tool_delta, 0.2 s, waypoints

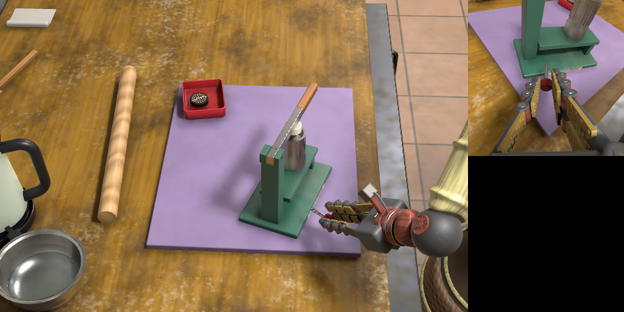R 159 1134 1016, -52 57 64, 65 -23 73, 18. Camera 1224, -2 69 73, 100 3 0

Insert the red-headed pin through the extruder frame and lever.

R544511479516502500490
